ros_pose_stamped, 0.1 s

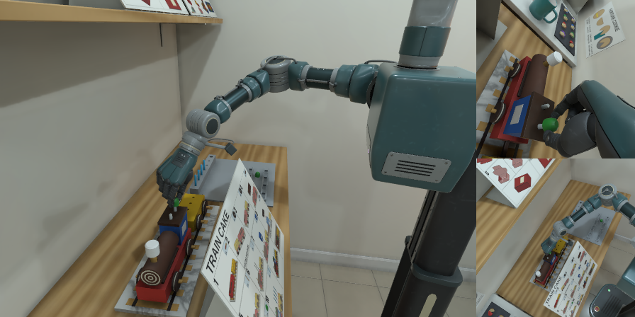R 560 111 176, 25 -1 -97, 6 100 1, 8, tips 15 30 124, 16 62 126, 7 44 69, -10 41 61, -21 40 56. Base. Camera 191 674 615, 29 -86 -43, -94 -33 3
pose: {position: {x: 0.5601, y: 0.1109, z: 0.1756}, orientation: {x: 0.029, y: 0.992, z: 0.000, w: 0.126}}
gripper: {position: 0.0084}
thumb: {thumb_x: 0.0152, thumb_y: 0.0295, thumb_z: 0.1243}
index: {index_x: 0.0156, index_y: 0.0622, index_z: 0.1259}
middle: {middle_x: 0.0067, middle_y: 0.0438, middle_z: 0.0688}
ring: {ring_x: -0.0098, ring_y: 0.0407, ring_z: 0.0611}
little: {little_x: -0.0209, little_y: 0.0400, little_z: 0.0555}
base: {forward: 0.0000, left: 0.0000, turn_left: 0.000}

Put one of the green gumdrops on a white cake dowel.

pose: {position: {x: 0.5608, y: 0.1110, z: 0.1742}, orientation: {x: 0.029, y: 0.991, z: 0.000, w: 0.129}}
gripper: {position: 0.0000}
thumb: {thumb_x: 0.0159, thumb_y: 0.0340, thumb_z: 0.1234}
index: {index_x: 0.0162, index_y: 0.0575, index_z: 0.1248}
middle: {middle_x: 0.0066, middle_y: 0.0437, middle_z: 0.0692}
ring: {ring_x: -0.0100, ring_y: 0.0405, ring_z: 0.0616}
little: {little_x: -0.0205, little_y: 0.0394, little_z: 0.0560}
